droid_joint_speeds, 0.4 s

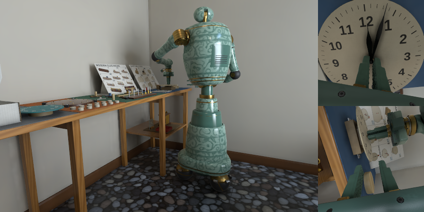R joints -13 12 -15 102 113 -36 -1, 394 -69 875, 68 74 -6, 5 4 100, 30. L joints 69 20 -83 76 98 -100 -78, 506 102 871, -1 0 -100, 26 -97 0, 8. Torso joints 377. Base. Camera -1364 1101 983, 89 -42 -17, -43 -90 -2

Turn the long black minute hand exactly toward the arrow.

[0.00, 0.00, 0.00, 0.00, 0.00, 0.00, 0.00, 0.72, 0.01, 0.01, -0.03, 0.02, -0.02, 0.05, 0.82, 1.00, 0.000, 0.000, 0.000, 0.000]
